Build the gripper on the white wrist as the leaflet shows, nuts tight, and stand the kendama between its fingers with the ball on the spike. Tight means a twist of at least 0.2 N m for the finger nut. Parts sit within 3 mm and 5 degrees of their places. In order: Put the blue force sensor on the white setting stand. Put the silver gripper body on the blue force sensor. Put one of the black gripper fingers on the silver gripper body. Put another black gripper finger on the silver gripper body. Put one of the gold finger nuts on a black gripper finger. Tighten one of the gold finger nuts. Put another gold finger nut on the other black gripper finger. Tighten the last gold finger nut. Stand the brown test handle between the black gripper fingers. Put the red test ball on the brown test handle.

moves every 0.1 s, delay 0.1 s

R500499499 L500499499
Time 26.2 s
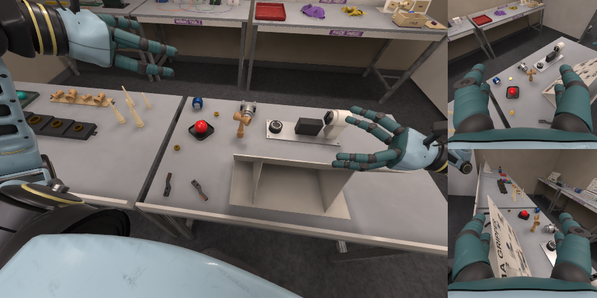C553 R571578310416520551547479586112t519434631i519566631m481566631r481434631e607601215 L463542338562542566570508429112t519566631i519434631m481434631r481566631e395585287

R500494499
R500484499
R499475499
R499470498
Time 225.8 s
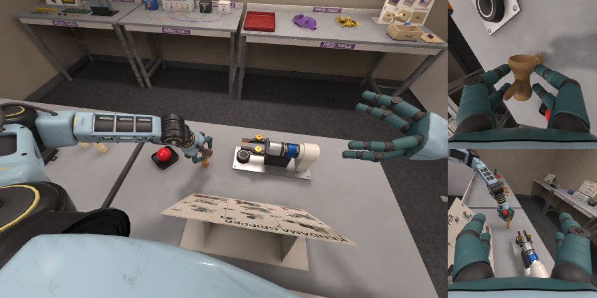C553 R571568310416520550547479586112t519434631i519566631m481566631r481434631e610597217 L479639345525591534446542427033t519525631i519476631m481475631r481524631e397564301

Lt500497500i500505499m500506499r500494499
Lt500490497i500517494m500518494r500483494
Lt500483494i500528488m500528488r500472488
Lt500481492i500530486m500531485r500469485
Lt500482493m500530486r500470486
hold
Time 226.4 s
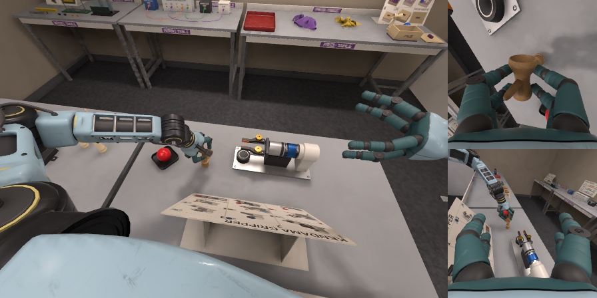C553 R571568310416520550547479586112t519434631i519566631m481566631r481434631e610597217 L479640345525591534446542427028t518522630i519478631m481478631r481522631e397564301

hold
hold
hold
L501499499
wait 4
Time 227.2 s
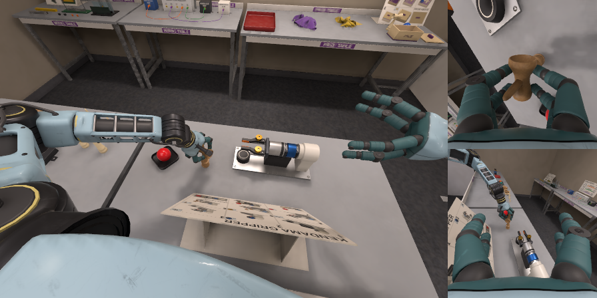C553 R571568310416520550547479586112t519434631i519566631m481566631r481434631e610597217 L479639345525591534446542427028t518522630i519478631m481478631r481522631e398564301

L500493499
L500486499
L500472499
L499464499
L499469499
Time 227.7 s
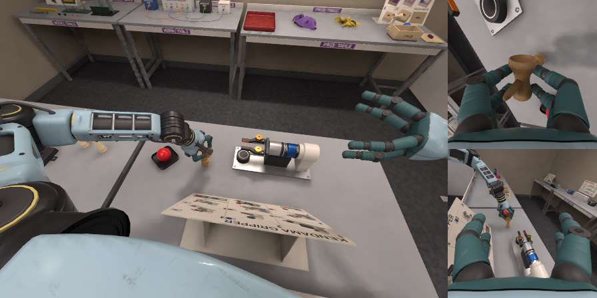C553 R571568310416520550547479586112t519434631i519566631m481566631r481434631e610597217 L479634345525591534446542427028t518522630i519478631m481478631r481522631e396562300

L499481499
L500492499
hold
hold
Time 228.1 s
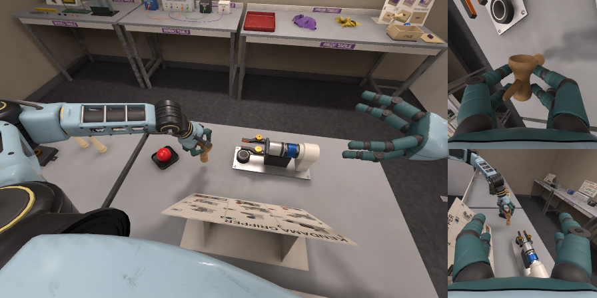C553 R571568310416520550547479586112t519434631i519566631m481566631r481434631e610597218 L479628345524591534446542427028t518522630i519478631m481478631r481522631e396561300

hold
L503499500496487495500
L506499501491473491500
L509500502486458486500
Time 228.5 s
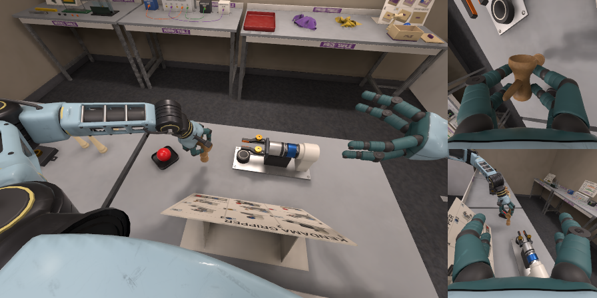C553 R571568310416520550547479586112t519434631i519566631m481566631r481434631e610597218 L479628345525591534452542423028t518522630i519478631m481478631r481522631e396562301

L510500503482449484500e512502512
L511501504480442482500
L513500504479438482500
L514500504479435482500
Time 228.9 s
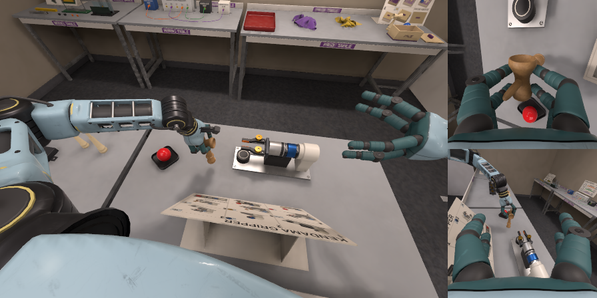C553 R571568310416520550547479586112t519434631i519566631m481566631r481434631e610597217 L483629346523593529508528404028t518522630i519478631m481478631r481522631e400563304

L514500504479434482500
L513500504478433483500
L514500504478432483500
L514499504478432484500
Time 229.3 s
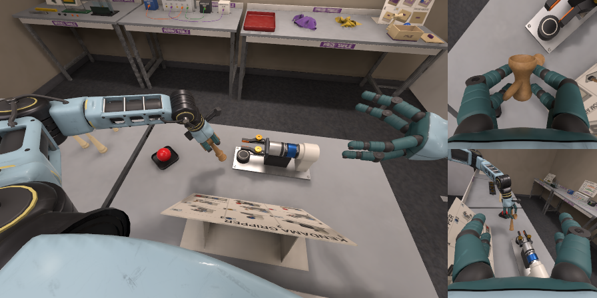C553 R571568310416520550547479586112t519434631i519566631m481566631r481434631e610597217 L487629348523595523574499432028t518522630i519478631m481478631r481522631e405566308

L515499504478432485500e516506510
L514499504477432486500
L515499504477432487500
L515499504477432488500
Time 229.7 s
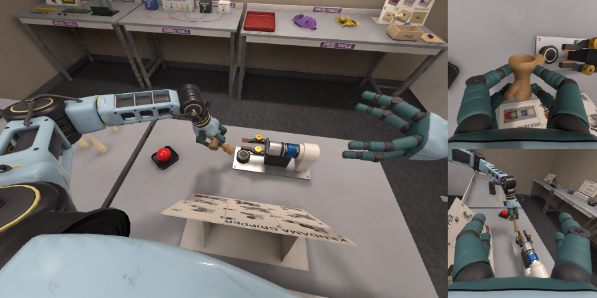C553 R571568310416520551547479586112t519434631i519566631m481566631r481434631e610597217 L492629350524596516597475504028t518522630i519478631m481478631r481522631e410568310

L515499504476433489500
L515498504476433490500
L515498504475433490500
L515498503475433491500
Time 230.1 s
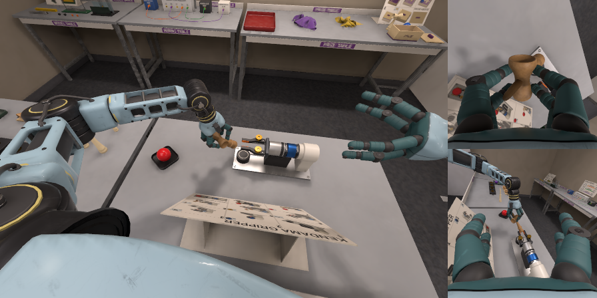C553 R571568310416520550547479586112t519434631i519566631m481566631r481434631e610597217 L497629351526596508563476574028t518522630i519478631m481478631r481522631e414571312

L516498504474433492500e515506506
L516498504473433493500e515505506
L515498504474436494500e515504506
L511498502481453496500
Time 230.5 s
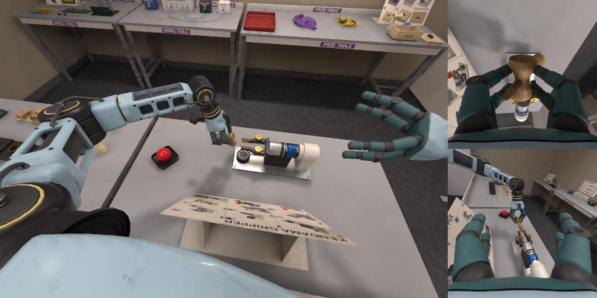C553 R571568310416520550547479586112t519434631i519566631m481566631r481434631e610597217 L502628352531595502493500600028t518522630i519478631m481478631r481522631e419573314

hold
L502499500496490499500
hold
hold
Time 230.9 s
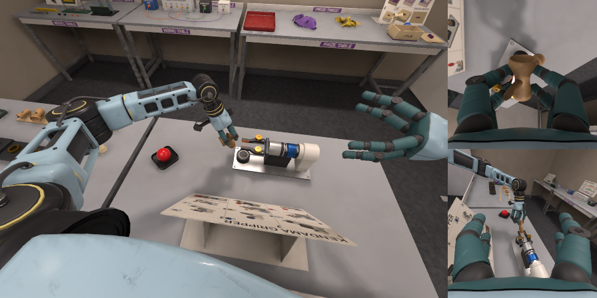C553 R571568310416520550547479586112t519434631i519566631m481566631r481434631e610597217 L505628353533594500463514592028t518522630i519478631m481478631r481522631e420573315

L499499499
L502499500495489499500
L506499501486469498500
L511499503478452497500
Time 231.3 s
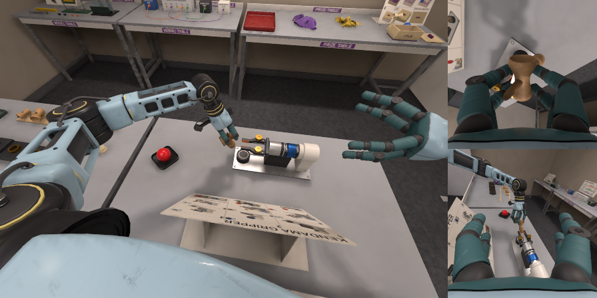C553 R571568310416520550547479586112t519434631i519566631m481566631r481434631e610597217 L505628353534594499453518586028t518522630i519478631m481478631r481522631e421573315

L513499504473444497500
L514499504473445497500
L512499504475450498500
L509499502481461499500
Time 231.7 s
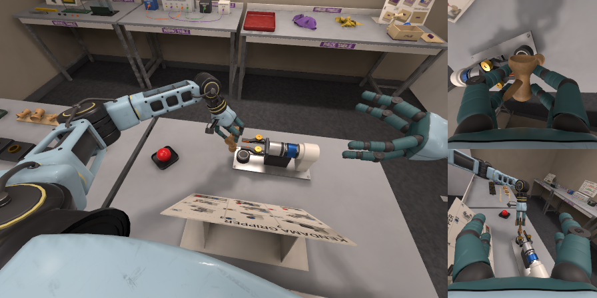C553 R571568310416520550547479586112t519434631i519566631m481566631r481434631e610597217 L510628355539592493416539537028t518522630i519478631m481478631r481522631e424576315

L505499501488476499500
hold
hold
L499499499500499500500
